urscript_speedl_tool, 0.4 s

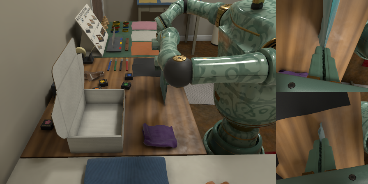R 128 523 1057, 2 100 1, 100 -2 0, 2. L 130 522 837, 3 100 -1, 100 -3 0, 2. Base. Camera 648, 0 57 82, 100 0 0

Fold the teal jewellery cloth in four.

speedl(in_tool([0.000, -0.051, 0.049, -0.15, 0.00, 0.00]), a=5) # right
rq_move(255) # right
speedl(in_tool([0.001, -0.049, 0.050, -0.15, 0.00, 0.00]), a=5) # left
rq_move(255) # left
set_base([0.000, 0.000, 0.000])
